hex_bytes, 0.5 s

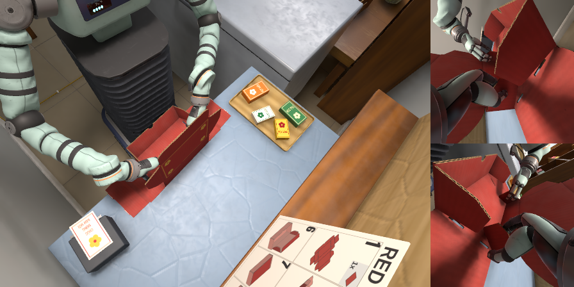R -117 857 214, 24 95 -20, 79 -7 61, 43, tips 13 11 104, 18 67 105, 3 67 105. L 23 867 372, 38 86 -36, 57 9 81, 0, tips 16 -46 99, 17 -55 107, 2 -52 98. Base. Camera 903, 9 93 36, 100 -9 0

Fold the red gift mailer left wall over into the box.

85589E92C82C890A25A7B8028478007FE7AC8007FE79D800800800800800800800FFF800800800800800800800800800800800800
